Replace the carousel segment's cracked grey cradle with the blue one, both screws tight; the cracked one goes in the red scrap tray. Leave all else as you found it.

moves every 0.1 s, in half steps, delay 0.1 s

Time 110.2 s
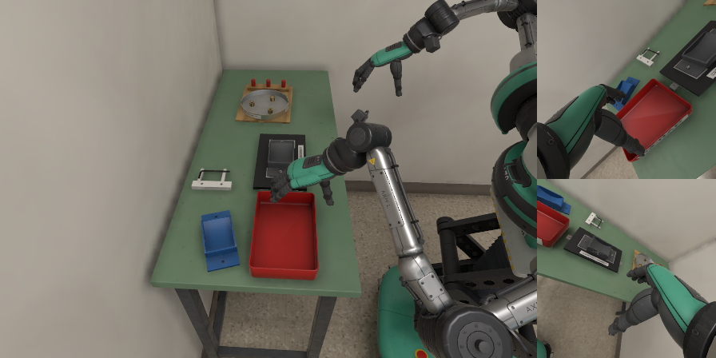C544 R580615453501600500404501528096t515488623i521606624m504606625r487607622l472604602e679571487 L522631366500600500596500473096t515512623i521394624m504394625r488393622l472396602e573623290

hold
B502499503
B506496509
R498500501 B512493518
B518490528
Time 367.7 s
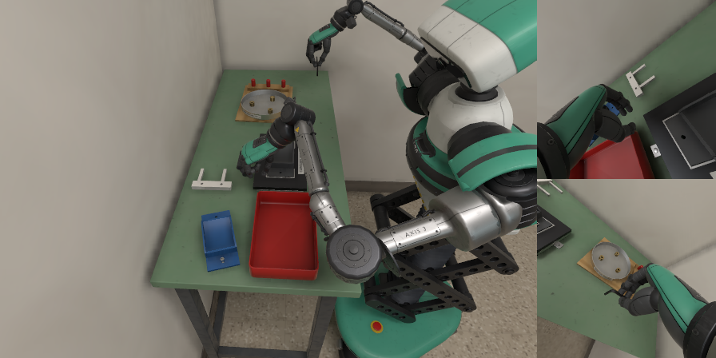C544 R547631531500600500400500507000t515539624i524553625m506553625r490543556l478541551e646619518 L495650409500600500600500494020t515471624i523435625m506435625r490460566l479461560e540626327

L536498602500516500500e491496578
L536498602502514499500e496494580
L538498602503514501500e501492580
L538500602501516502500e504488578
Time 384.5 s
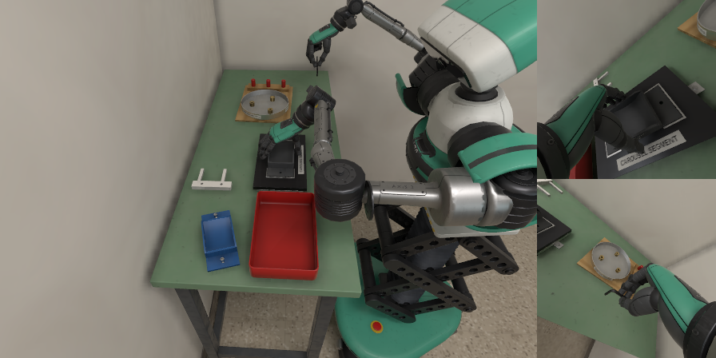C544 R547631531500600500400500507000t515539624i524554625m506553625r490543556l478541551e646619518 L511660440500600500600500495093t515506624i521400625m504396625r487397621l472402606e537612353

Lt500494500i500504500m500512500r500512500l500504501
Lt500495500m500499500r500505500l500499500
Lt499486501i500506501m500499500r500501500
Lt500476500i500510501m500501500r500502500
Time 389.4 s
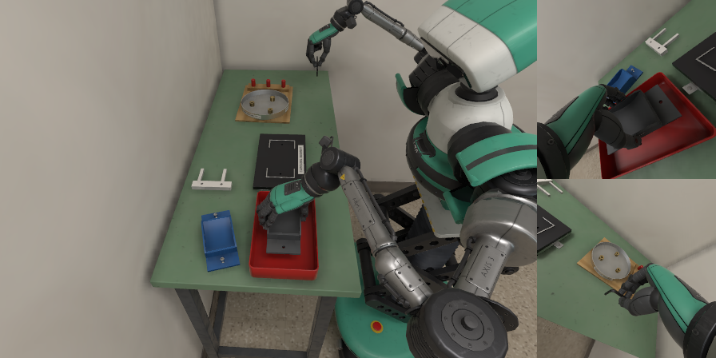C544 R547631531500600500400500507000t515539624i524554625m506553625r490543556l478541551e646619518 L512654369499600500600501495075t515497625i521407625m504406625r488407621l472409609e563610286

L502546495l501502501
L503544496
L502534499
L502520499
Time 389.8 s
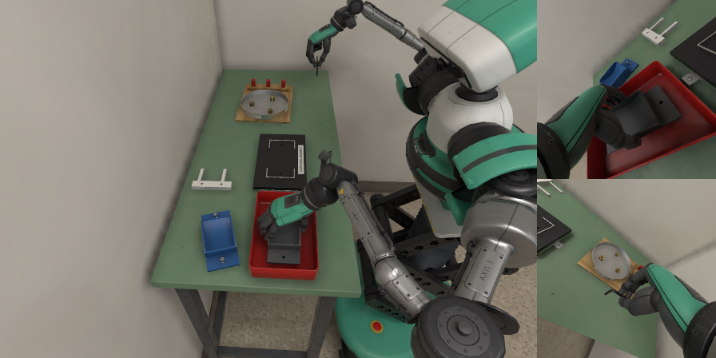C544 R547631531500600500400500507000t515539624i524554625m506553625r490543556l478541551e646619518 L512663368499600500600501495075t515497625i522407626m504406626r488407621l472410609e564613285

L502508499i499514500l500499500
hold
Rt501516494
hold
Lt500482500i500511501m500504500r500503500
Lt500494500i500504500m500501500r500501500
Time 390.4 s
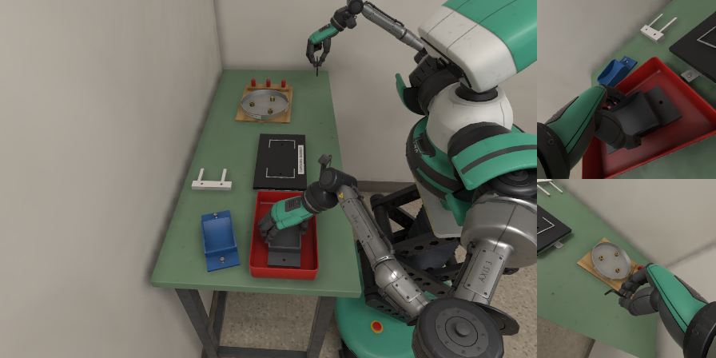C544 R547631531500600500400500507000t515539624i524554625m506553625r490543556l478541551e646619518 L512665368499600500600501495076t515498624i521407625m504406626r488406621l472409609e565615285

Lt500501500i500499500m500499500r500499500l500499500
Lt500501500i500499500m500498500r500498500
Lt500501500i500498500m500498500r500498500l500498499
Lt500502500i500498500m500497500r500497500l500497499
L500500500t500506500i500495500m500494500r500495500l500493497
Lt500509500i500493500m500493500r500493500l500493497
Lm500496500l500492497
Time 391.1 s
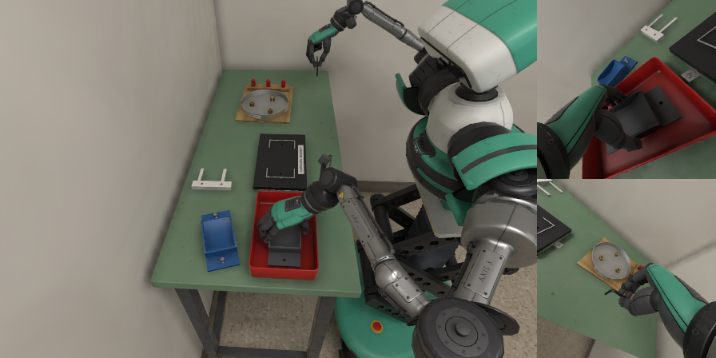C544 R547631531500600500400500507000t515539624i524554625m506553625r490543556l478541551e646619518 L512665368499600500600501495087t515503624i521402625m504401626r488401621l472406607e565615285

Ll500493497
hold
hold
L500476500t500504499i500496499m500496500r500496500l500496498
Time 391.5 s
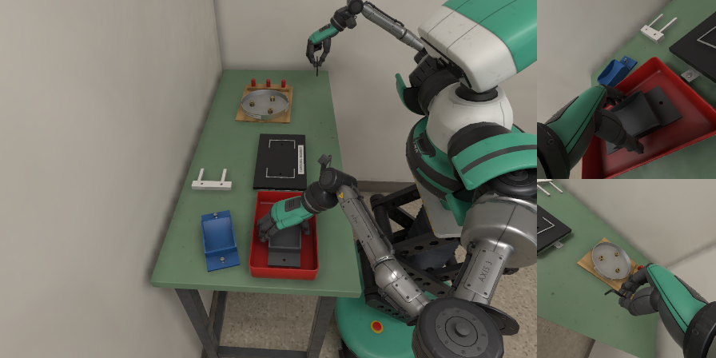C544 R547631531500600500400500507000t515539624i524554625m506553625r490543556l478541551e646619518 L512665368499600500600501495095t515508624i521398625m504398626r488397621l472399604e565615285

L499450498
L497428499e496468500
L489418501500498500500
L469430500500494500500
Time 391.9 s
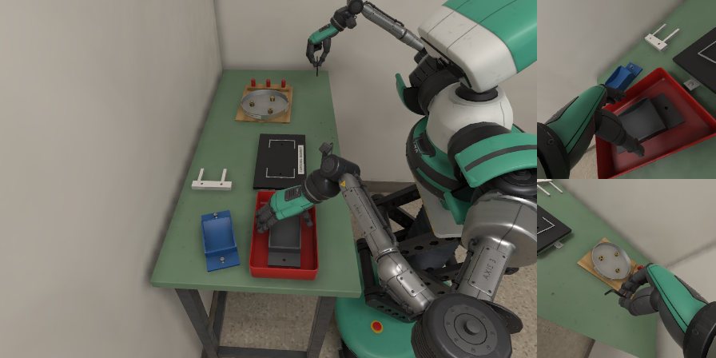C544 R547631531500600500400500507000t515539624i524554625m506553625r490543556l478541551e646619518 L512654368499600500600501495096t515512623i521394624m504394626r488393621l472396602e564611284

L445452498500490500500
L423476497500484500500
L408494498500482500500
L399500498500482500500e458498542
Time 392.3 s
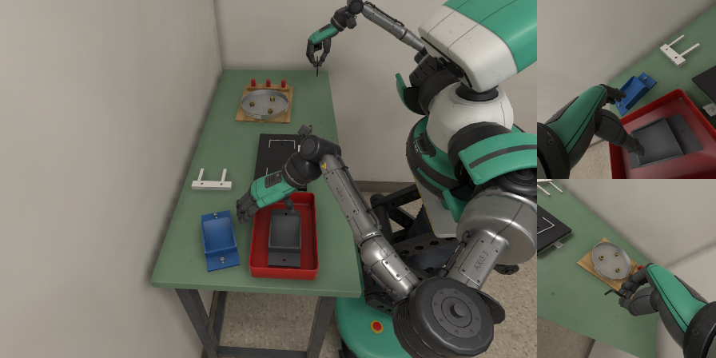C544 R547631531500600500400500507000t515539624i524554625m506553625r490543556l478541551e646619518 L499645367499600500600501504096t515512623i521394624m504394626r488393621l472396602e559608289

L399500498500480500500e458494547
L403504498500480500500e461498548
L410512497501482502500e466502545
L429532496499486503500
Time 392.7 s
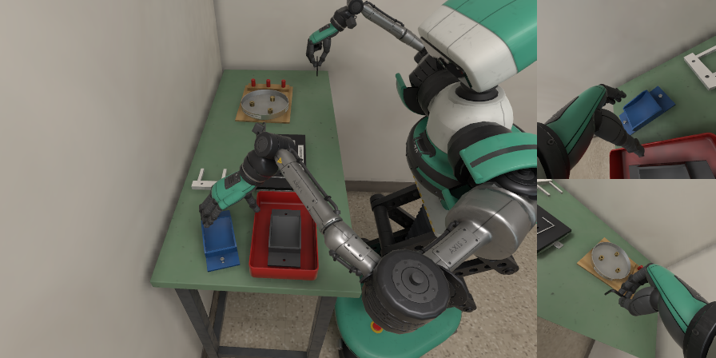C544 R547631531500600500400500507000t515539624i524554625m506553625r490543556l478541551e646619518 L477646367501600500598499518096t515512623i521394624m504394626r488393621l472396602e550607299

L454550498499490503500
L477552498
L493540499
L502522499
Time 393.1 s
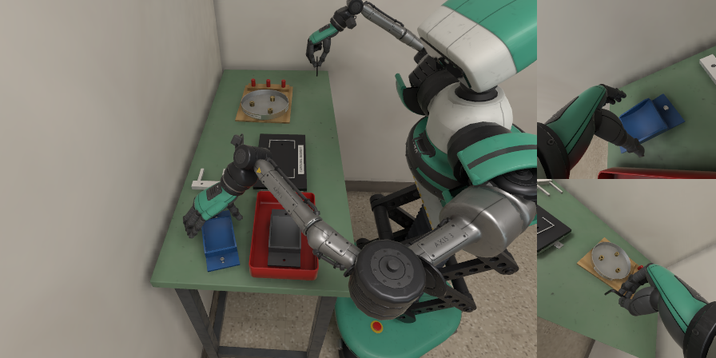C544 R547631531500600500400500507000t515539624i524554625m506553625r490543556l478541551e646619518 L469655367500600500597500524096t515512623i521394624m504394626r488393621l472396602e546610305

hold
hold
L500500500
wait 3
L500510500
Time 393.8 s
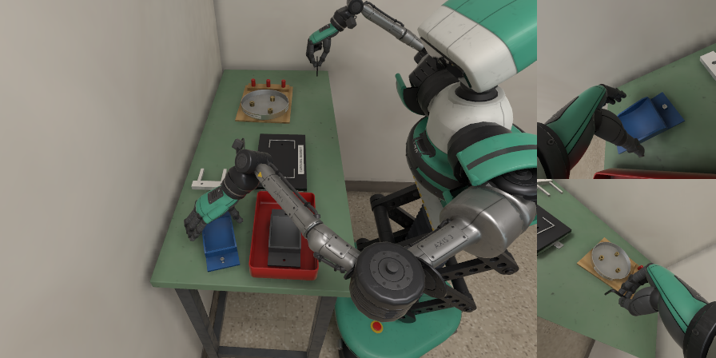C544 R547631531500600500400500507000t515539624i524554625m506553625r490543556l478541551e646619518 L469657367500600500597500524096t515512623i521394624m504394626r488393621l472396602e546612305

L500524500
L500538500
L500542500
L500536500
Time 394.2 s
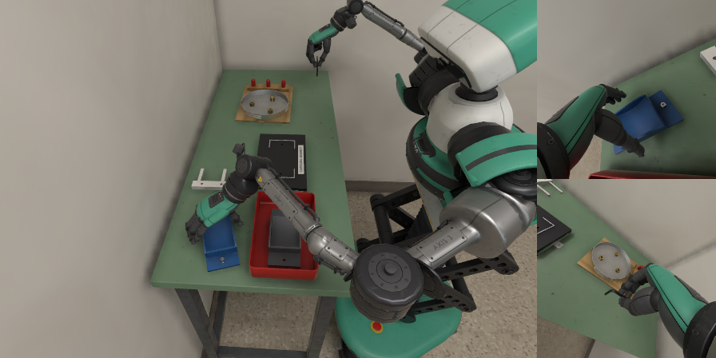C544 R547631531500600500400500507000t515539624i524554625m506553625r490543556l478541551e646619518 L469661367500600500597500524096t515512623i521394624m504394626r488393621l472396602e546614305

L500522500
L501510502
hold
hold
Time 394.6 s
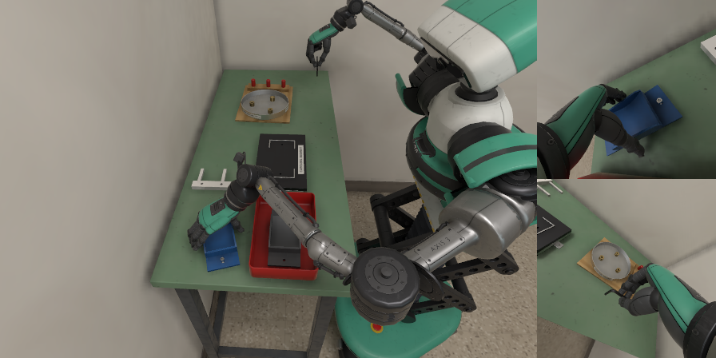C544 R547631531500600500400500507000t515539624i524554625m506553625r490543556l478541551e646619518 L469667367500600500597500524096t515512623i521394624m504394626r488393621l472396602e546616305

hold
Lt500493501i500505501m500505499r500506500l500504502
Lt500488501i500511501m500511499r500512500l500509504
Lt500486501i500513501m500512500r500512500l500510505
Lt500494501i500512500m500513500r500512500l500510504
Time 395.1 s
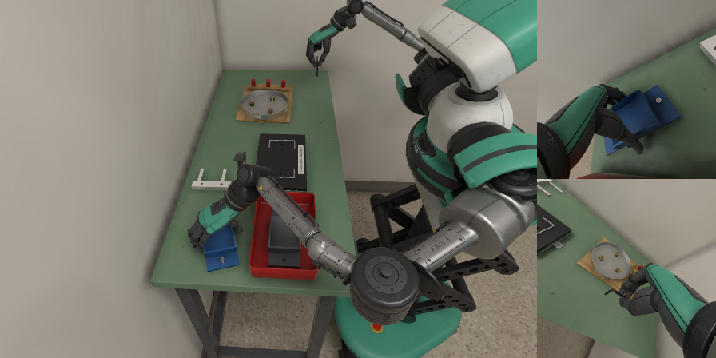C544 R547631531500600500400500507000t515539624i524554625m506553625r490543556l478541551e646619518 L469667367500600500597500524089t515506624i521402625m504402625r488402622l473404607e546616305

Lt501499502i500501500m500501500r500501500l499501501
Lt500494502i500502501r500501500
Lt499495501m500497500r500501500
Lt500492501i500505501m500503501r500501500l500501500
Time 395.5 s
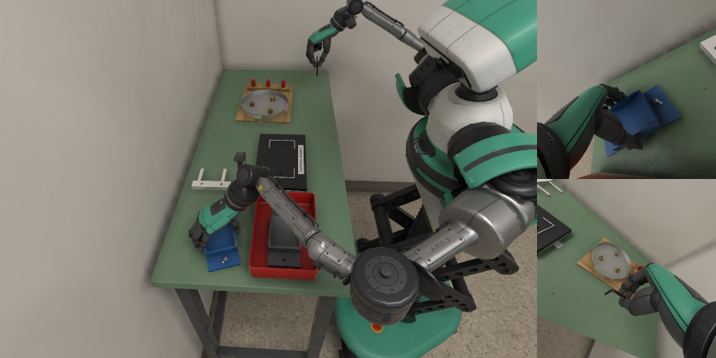C544 R547631531500600500400500507000t515539624i524554625m506553625r490543556l478541551e646619518 L469667367500600500597500524082t515502625i521406626m504405625r488406621l472408608e546616305

Lt500493500i500505500r500502500
Lt500492500i500506500m500504500r500502500l500501501
Lt500491500
Lt499489501i500506501m500504500r500502500
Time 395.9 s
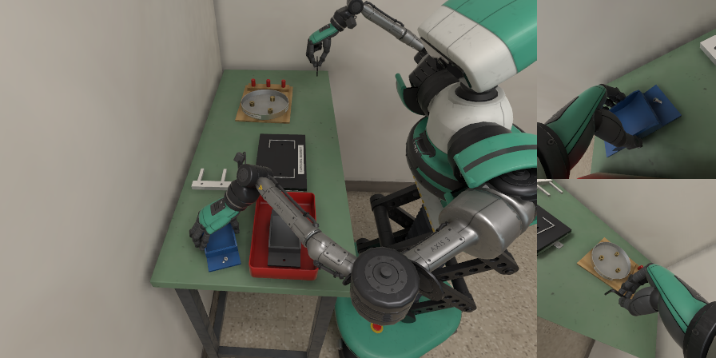C544 R547631531500600500400500507000t515539624i524554625m506553625r490543556l478541551e646619518 L469667367500600500597500524077t516500625i521408626m504408626r488408621l473410609e546616305

Lt499487501i500507501m500504500r500502500l500502501
Lt499486501i500509500r500503500
Lt499485501m500505500
Lt500483501i500509500l500501500
Lt500482500i500509500r500503500
